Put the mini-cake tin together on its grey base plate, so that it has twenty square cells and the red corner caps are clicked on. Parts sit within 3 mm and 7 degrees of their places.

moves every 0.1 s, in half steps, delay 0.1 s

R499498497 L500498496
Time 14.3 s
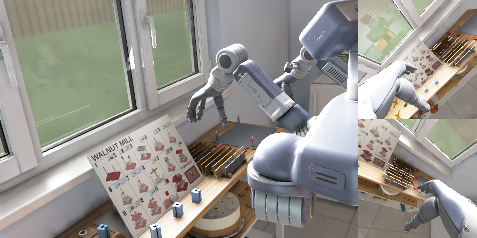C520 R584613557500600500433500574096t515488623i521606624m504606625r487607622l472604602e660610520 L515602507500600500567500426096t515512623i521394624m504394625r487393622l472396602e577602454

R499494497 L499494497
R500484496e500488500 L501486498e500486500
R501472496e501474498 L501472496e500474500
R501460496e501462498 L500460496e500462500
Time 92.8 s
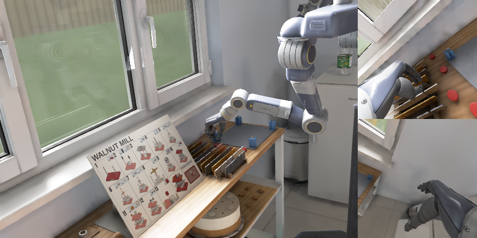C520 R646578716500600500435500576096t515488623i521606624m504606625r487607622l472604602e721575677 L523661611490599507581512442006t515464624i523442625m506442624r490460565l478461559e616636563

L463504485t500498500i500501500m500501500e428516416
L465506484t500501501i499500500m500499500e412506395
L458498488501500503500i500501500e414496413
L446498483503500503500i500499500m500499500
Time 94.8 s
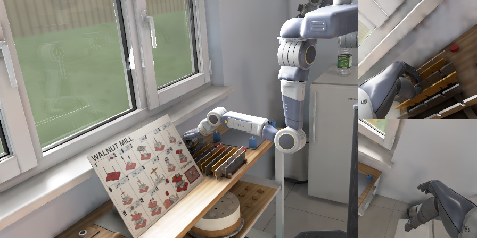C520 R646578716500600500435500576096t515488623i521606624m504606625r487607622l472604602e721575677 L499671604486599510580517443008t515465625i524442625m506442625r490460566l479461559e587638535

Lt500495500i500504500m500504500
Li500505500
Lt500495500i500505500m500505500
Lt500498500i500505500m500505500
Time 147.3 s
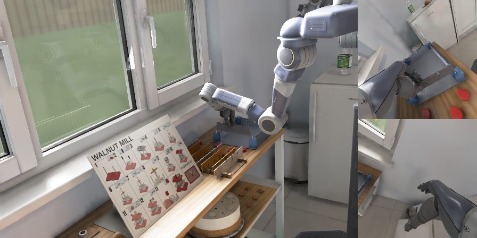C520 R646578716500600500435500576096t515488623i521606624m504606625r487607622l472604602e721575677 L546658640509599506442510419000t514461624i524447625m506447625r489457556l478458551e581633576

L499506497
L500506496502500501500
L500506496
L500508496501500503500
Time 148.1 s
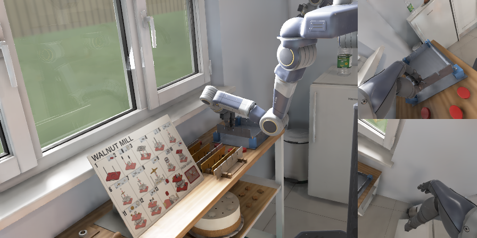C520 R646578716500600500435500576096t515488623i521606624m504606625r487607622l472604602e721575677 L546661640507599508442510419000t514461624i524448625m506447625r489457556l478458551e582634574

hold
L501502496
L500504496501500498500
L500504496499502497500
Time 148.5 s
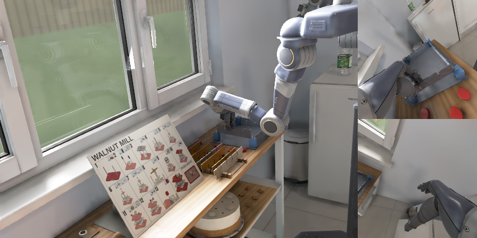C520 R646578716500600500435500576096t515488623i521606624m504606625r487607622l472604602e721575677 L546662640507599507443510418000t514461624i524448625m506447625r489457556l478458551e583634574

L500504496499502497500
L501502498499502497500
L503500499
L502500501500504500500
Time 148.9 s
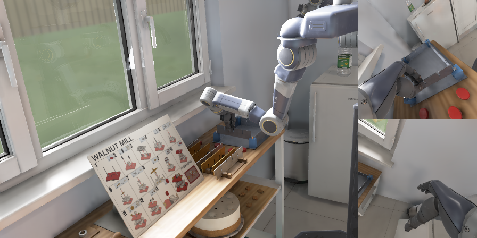C520 R646578716500600500435500576096t515488623i521606624m504606625r487607622l472604602e721575677 L546663640509599506442510419000t514461624i524447625m506447625r489457556l478458551e582634574

hold
L499500497498500499500
L497500497499498497500
hold
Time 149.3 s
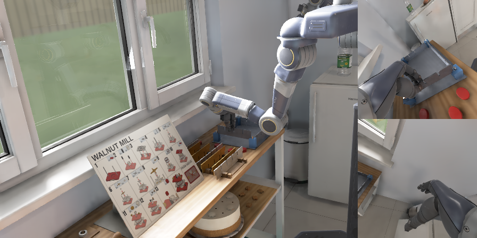C520 R646578716500600500435500576096t515488623i521606624m504606625r487607622l472604602e721575677 L547663640509599505441510420000t514461624i524447625m506447625r489457556l478458551e582634575

hold
hold
L501504498
L501510498
L501520498498500499500
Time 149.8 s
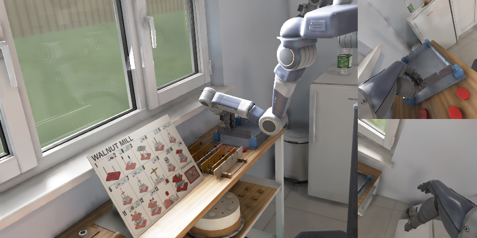C520 R646578716500600500435500576096t515488623i521606624m504606625r487607622l472604602e721575677 L546663640510599506442510419000t514461624i524448625m506447625r489457556l478458551e582634575

L499528497
L499530497
L499528497501500498500
L499522497
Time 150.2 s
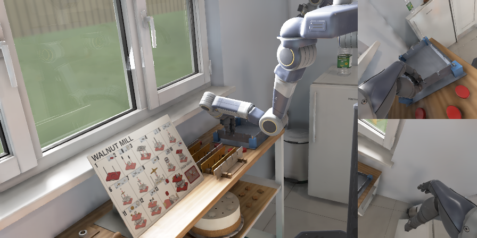C520 R646578716500600500435500576096t515488623i521606624m504606625r487607622l472604602e721575677 L546669640510599505442510419000t514461624i524447625m506447625r489457556l478458551e582634574

L499514497500500500500
hold
L501500498
hold
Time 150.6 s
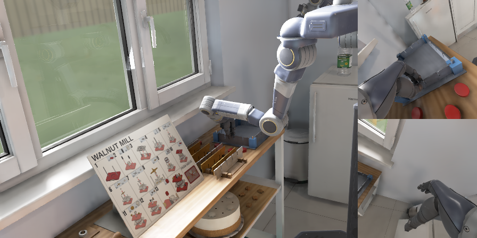C520 R646578716500600500435500576096t515488623i521606624m504606625r487607622l472604602e721575677 L546673640511599505442510419000t514461624i524447625m506447625r489457556l478458551e582634574

hold
Lt500494498i499503499m500502499
Lt500498500i500501500m500501500
Lt500501500i500499500m500499500
Lt500502500i500498500m500498500
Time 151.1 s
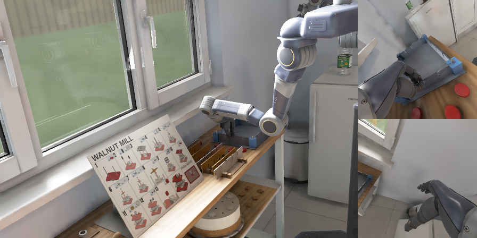C520 R646578716500600500435500576096t515488623i521606624m504606625r487607622l472604602e721575677 L546673641511599505442510419000t514462624i524447626m506447625r489457556l478458551e582634574

Lt500502500i500497500m500497500
Lt500502500
Lt500501500i500496500m500497500r500501501l500501501
Lt501500500r500500503l500500503
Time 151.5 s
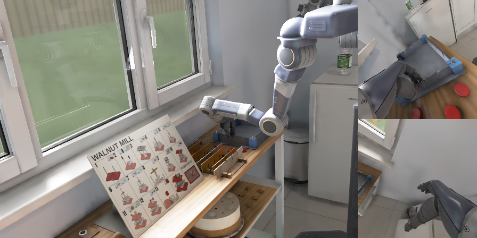C520 R646578716500600500435500576096t515488623i521606624m504606625r487607622l472604602e721575677 L546673641511599505442510419005t514464624i524445626m506444625r489457556l478458551e582634574

Li500498500r500501504l501502505
Lm500499500r501503504l501501503
Lr500502506l501502505
Lr500501505
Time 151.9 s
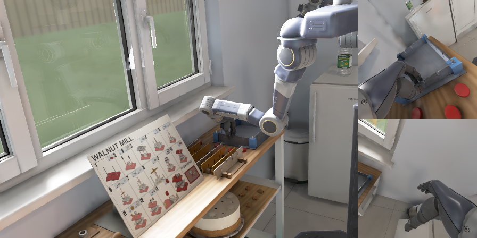C520 R646578716500600500435500576096t515488623i521606624m504606625r487607622l472604602e721575677 L546673640511599505442510419007t515464624i524442626m506442625r490459560l478460555e582634574

hold
Lr500500502l500500502
L501490498
L501478498
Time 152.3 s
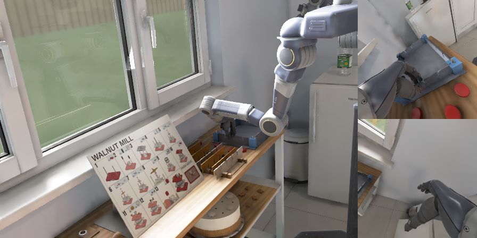C520 R646578716500600500435500576096t515488623i521606624m504606625r487607622l472604602e721575677 L546673641511599505442510419007t515464624i524442626m506442625r490460565l478461559e582634574

L499462497
L498454495500498500500
L495462490500492500500
L491478484500486500500
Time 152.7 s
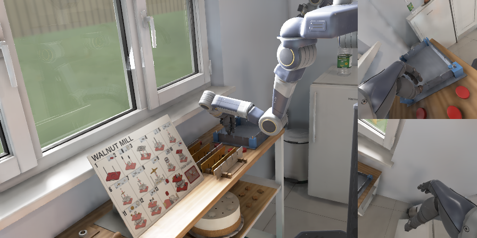C520 R646578716500600500435500576096t515488623i521606624m504606625r487607622l472604602e721575677 L546665640511599505443510419008t515464624i524442626m506442625r490460566l478461560e581634575

L485490473498478499500
L478496463498470499500
L475500460499464502500
L477500461499464502500
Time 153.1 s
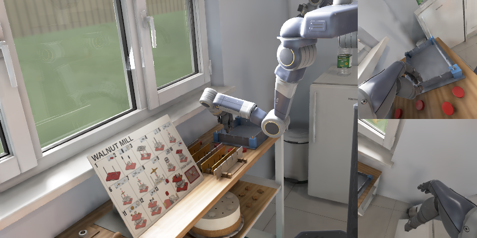C520 R646578716500600500435500576096t515488623i521606624m504606625r487607622l472604602e721575677 L543662635510599506457509410007t515464624i524442626m506442625r490460566l478461560e584636571

L477500461497464501500
L477500461497464501500
L477500461499466502500
L477500461499466502500
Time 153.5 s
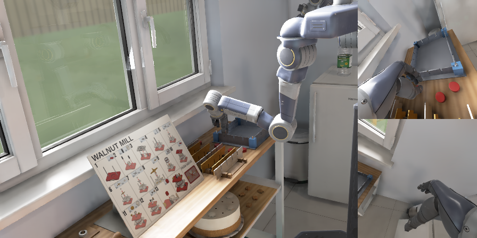C520 R646578716500600500435500576096t515488623i521606624m504606625r487607622l472604602e721575677 L537662627507600507484508402007t515464624i524442626m506442625r490460566l478461560e589638564

L475500460499464502500
L477500461499464502500
L477500461497466501500
L476500463497466501500
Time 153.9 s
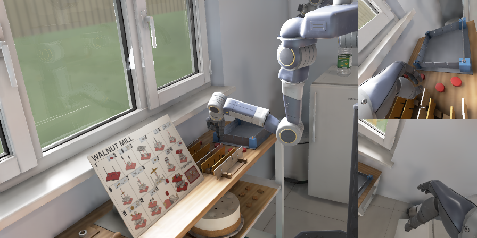C520 R646578716500600500435500576096t515488623i521606624m504606625r487607622l472604602e721575677 L532663619504600508511507401007t515464624i524442626m506442625r490460566l478461560e594639557

L476498463499464502500
L477500461499464502500
L477500461497466501500
L477500461497466501500
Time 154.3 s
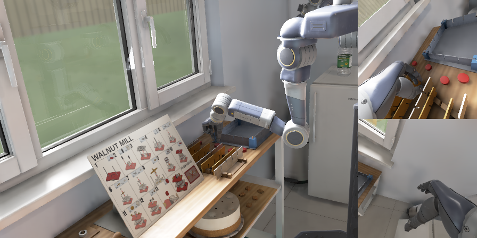C520 R646578716500600500435500576096t515488623i521606624m504606625r487607622l472604602e721575677 L526663610501600507537506407007t515464624i524442626m506442625r490460566l478461560e598640552

L477500461499464502500
L476500463499464504500
L478498463497466503500
L479500462497466501500
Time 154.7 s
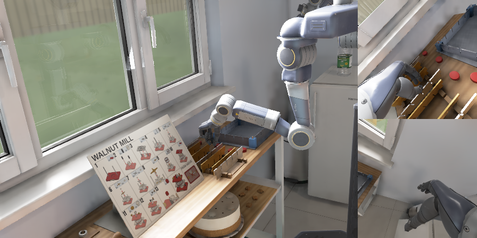C520 R646578716500600500435500576096t515488623i521606624m504606625r487607622l472604602e721575677 L521663602498600506561506421007t515464624i524442626m506442625r490460566l478461560e601640547

L478500463499468502500
L480504469499472502500
L487514478500480500500
L492522486500488500500
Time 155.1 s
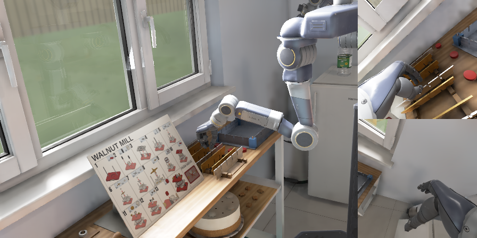C520 R646578716500600500435500576096t515488623i521606624m504606625r487607622l472604602e721575677 L516663595496600504578505438007t515464624i524442626m506442625r490460566l478461560e603639545

L497516492
hold
hold
hold
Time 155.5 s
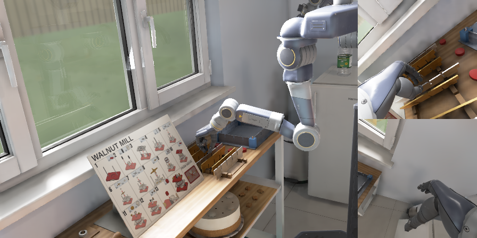C520 R646578716500600500435500576096t515488623i521606624m504606625r487607622l472604602e721575677 L515666593496600503581505442007t515464624i524442626m506442625r490460566l478461560e604639543

L501508498
L503518499
L503522499
L501522498
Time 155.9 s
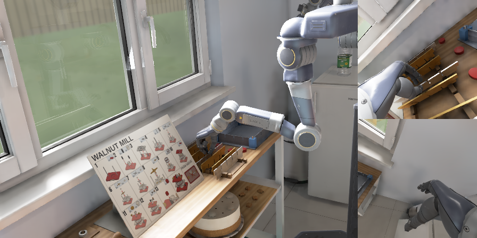C520 R646578716500600500435500576096t515488623i521606624m504606625r487607622l472604602e721575677 L515669593496600503581505442007t515464624i524442626m506442625r490460566l478461560e604639542

L501520498
L501512498
L501506498
hold
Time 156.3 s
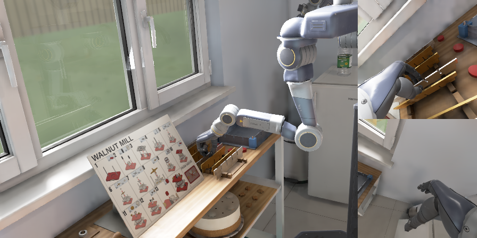C520 R646578716500600500435500576096t515488623i521606624m504606625r487607622l472604602e721575677 L515672593496600503581505442007t515464624i524442626m506442625r490460566l478461560e605639541

hold
Lt500497500i500505500m500504500
Lt500496500i500506500m500505500
Lt500496500i500506500m500505500
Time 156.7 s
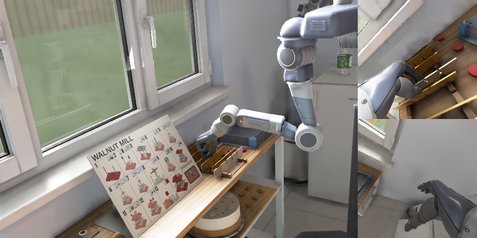C520 R646578716500600500435500576096t515488623i521606624m504606625r487607622l472604602e721575677 L515672593496600503581505442004t515463624i524444626m506444625r490460566l478461560e605639541

Lt500496500i500505499m500505500
Lt500497499i499503499m500501499l501500499
Lt501492497i499504498m499502498r500499498l501500498
Lt501490496i498504498m499503497r500500497l501500497
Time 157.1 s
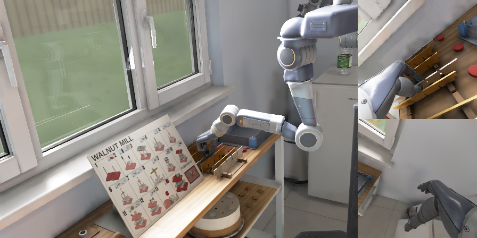C520 R646578716500600500435500576096t515488623i521606624m504606625r487607622l472604602e721575677 L515672593496600503581505442000t515462625i524447626m507447626r490460566l479461559e605639541

Lt501490497i499506498m499505498
Lr500500497l501500497
Lr500500497
Li498506498m500504498l501499498
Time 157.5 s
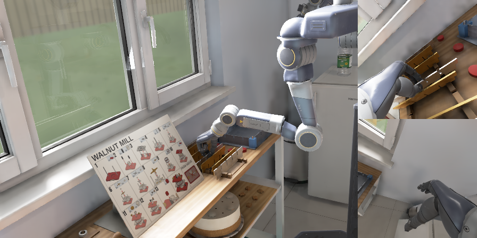C520 R646578716500600500435500576096t515488623i521606624m504606625r487607622l472604602e721575677 L515672593496600503581505442000t515461624i525447626m506447625r490460562l479461556e605639541

L499498497r500500497l500500498
L499490497
L501480498r500499497l500500498
L501464498
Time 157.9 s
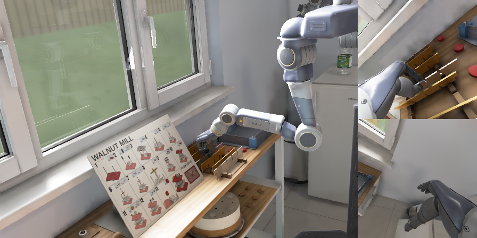C520 R646578716500600500435500576096t515488623i521606624m504606625r487607622l472604602e721575677 L515671593496600503581505442000t515461624i524447626m506447625r490460559l479461554e605639541

L501450498
L501448498r500499498l500499499
L503454503
L511468517
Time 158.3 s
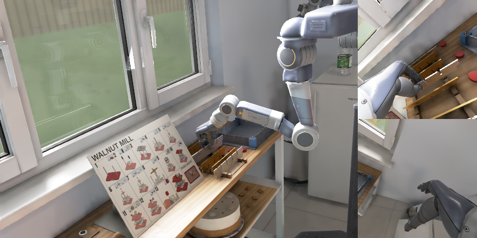C520 R646578716500600500435500576096t515488623i521606624m504606625r487607622l472604602e721575677 L515661593496600503581505442000t515461624i524448626m506447625r490459557l479460552e603639544

L521482538i499505498r499498499l500499499
L534492561
L545496576
L549498584
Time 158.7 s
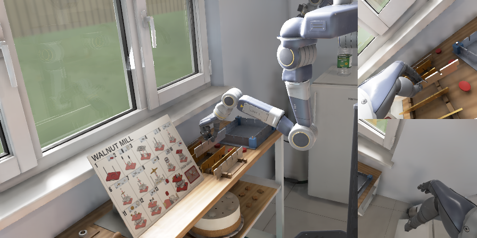C520 R646578716500600500435500576096t515488623i521606624m504606625r487607622l472604602e721575677 L521658604496600503581505442000t515461624i524448626m506447625r490457556l478459551e601640545

L550500586
L550498586
L550498586
L548498585
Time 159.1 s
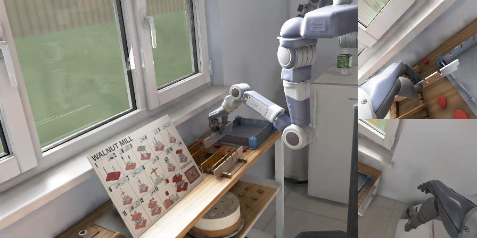C520 R646578716500600500435500576096t515488623i521606624m504606625r487607622l472604602e721575677 L532657624496600503581505442000t515461624i524448626m506447625r490457556l478459551e598640548

L548500585
L548498585
L551498584e494492558
L551498584
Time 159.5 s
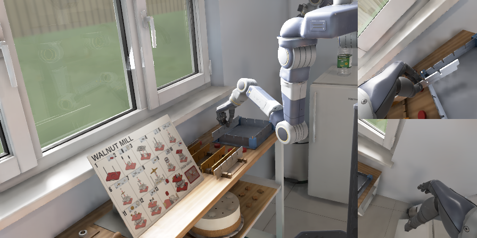C520 R646578716500600500435500576096t515488623i521606624m504606625r487607622l472604602e721575677 L543658643496600503581505442000t515461624i524448626m506447625r490457556l478459551e595639558

L548498585
L545498582
L542500573
L531504553
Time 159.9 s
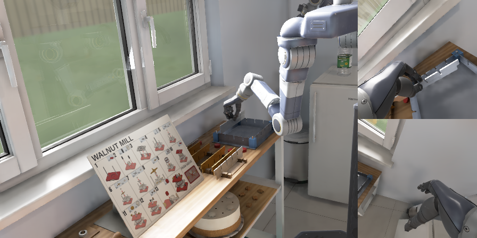C520 R646578716500600500435500576096t515488623i521606624m504606625r487607622l472604602e721575677 L554658663496600503581505442000t515461624i524448626m506447625r490457556l478459551e594636572

L520508531
L510506513
hold
hold
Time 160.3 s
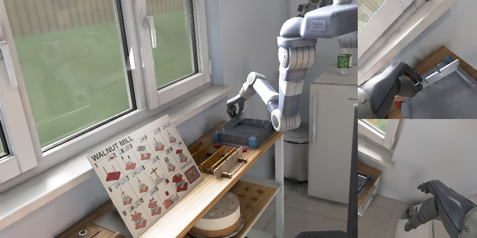C520 R646578716500600500435500576096t515488623i521606624m504606625r487607622l472604602e721575677 L558659669496600503581505442000t515461624i524448626m506447625r490457556l478459551e595634578

L499498497
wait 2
L499500497
L499504497499498502500
L498506499499496502500
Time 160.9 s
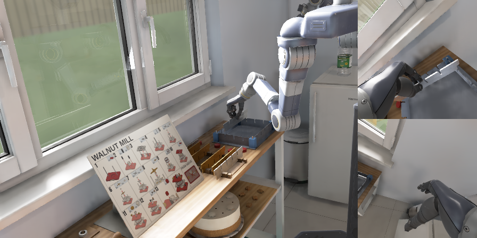C520 R646578716500600500435500576096t515488623i521606624m504606625r487607622l472604602e721575677 L558660669496600503581505442000t515461624i524448626m506447625r490457556l478459551e595634578

L500506500500496500500
L500506500
L499506497
L499510497
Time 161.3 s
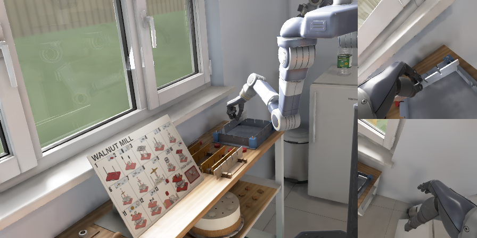C520 R646578716500600500435500576096t515488623i521606624m504606625r487607622l472604602e721575677 L558661670495600503583506444000t515461624i524448626m506447625r490457556l478459551e595634578

L500516496
L500518496
L499520497
L501520498
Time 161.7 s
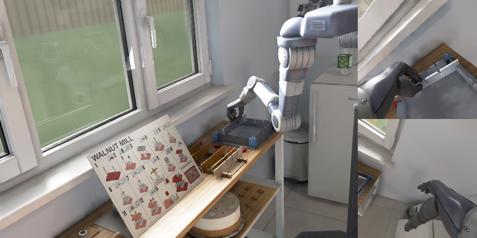C520 R646578716500600500435500576096t515488623i521606624m504606625r487607622l472604602e721575677 L557665669495600503583506444000t515461624i524448626m506447625r490457556l478459551e595634577

L501518498
L501514498
L500508496
hold
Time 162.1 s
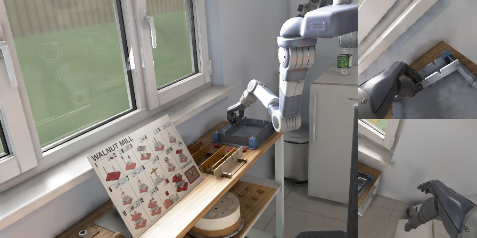C520 R646578716500600500435500576096t515488623i521606624m504606625r487607622l472604602e721575677 L557669670495600503583506444000t515461624i524448626m506447625r490457556l478459551e595635576

Lt501490496
hold
hold
L501504498
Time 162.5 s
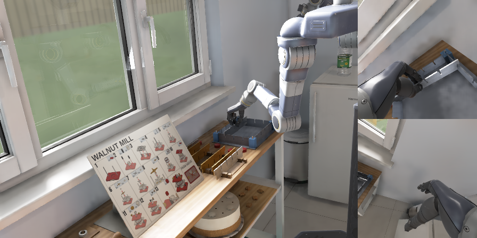C520 R646578716500600500435500576096t515488623i521606624m504606625r487607622l472604602e721575677 L557669669495600503583506444000t515461624i524448626m506447625r490457556l478459551e595635576

L501510498
L501514498
L499512497
L499506497
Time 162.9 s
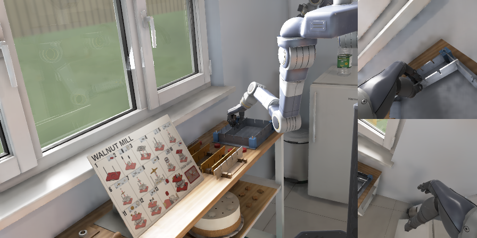C520 R646578716500600500435500576096t515488623i521606624m504606625r487607622l472604602e721575677 L558672669495600503583505444000t515461624i524448626m506447625r490457556l478459551e595635576

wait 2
Lt501492498i499504499m500503499
Lt500497500i500501500m500501500
Lt500501500i500499500m500499500
Lt500502500i500498500m500498500
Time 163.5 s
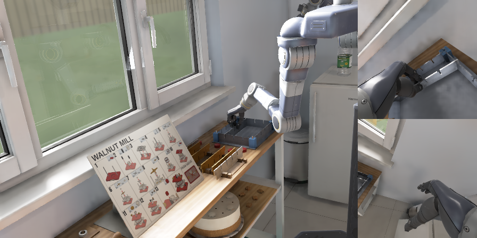C520 R646578716500600500435500576096t515488623i521606624m504606625r487607622l472604602e721575677 L557673669495600503583506444000t515462625i524447626m506446626r490457556l478459551e595635575

Lt500503499i500497499m500497499
hold
Li500497500m500497500r500501501l500500501
Lt500500501i500497500r500502504
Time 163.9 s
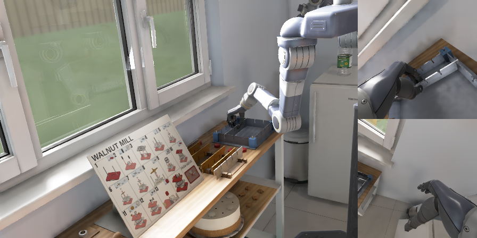C520 R646578716500600500435500576096t515488623i521606624m504606625r487607622l472604602e721575677 L557673669495600503583506444006t515464624i524445625m506443625r490457556l478459551e595635576

Lr500501503l501502505
Lr500501506l501501503
Ll501502506
Li499500500r500500503
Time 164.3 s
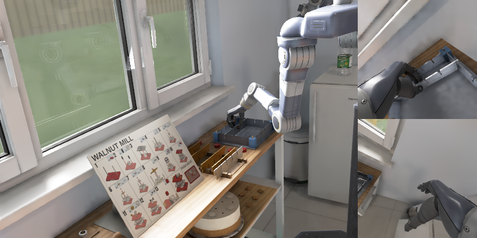C520 R646578716500600500435500576096t515488623i521606624m504606625r487607622l472604602e721575677 L557673669495600503583506444007t515464625i524442625m506442625r490459561l478460555e595635576

Lr500500502l500501504
Lr500500502
L501488498r500500502
L499474497r500500502
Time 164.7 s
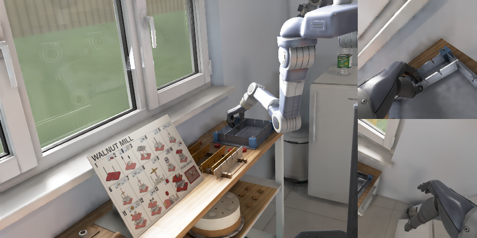C520 R646578716500600500435500576096t515488623i521606624m504606625r487607622l472604602e721575677 L557672669495600503583505444007t515464625i523442625m506442625r490459564l478461559e595635576

L500460496l501500500
L498454488r500501501
L493464467
L487482441501500503500
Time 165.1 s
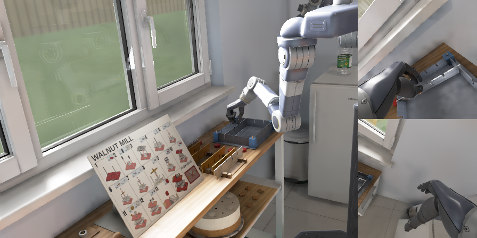C520 R646578716500600500435500576096t515488623i521606624m504606625r487607622l472604602e721575677 L557664668495600503582506444007t515464625i523442625m506442625r490459566l479461560e595635576

L482494415
L478498397503500503500
L476500392
L478500392501502503500
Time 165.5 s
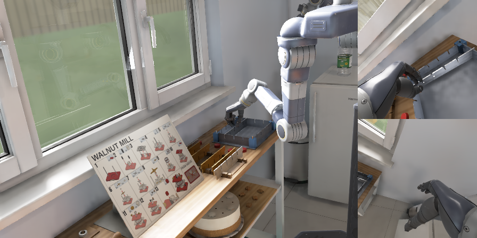C520 R646578716500600500435500576096t515488623i521606624m504606625r487607622l472604602e721575677 L553663649493600505582509444007t515464625i523442625m506442625r490460566l479461560e595639561

L477500394501502503500
L476500392503500503500
L476500392503500503500
L476500392501500503500
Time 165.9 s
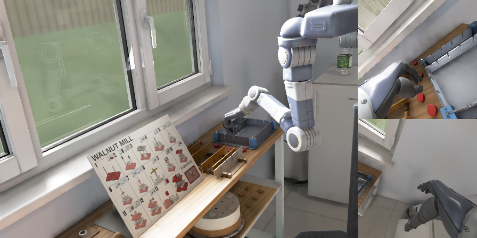C520 R646578716500600500435500576096t515488623i521606624m504606625r487607622l472604602e721575677 L548663625490599507582512443007t515464625i523442625m506442625r490460566l479461560e599639539

L478500392501500503500e528470406
L478500392503500503500e531460405
L477500394e535452411
L477502394501500503500e535444417
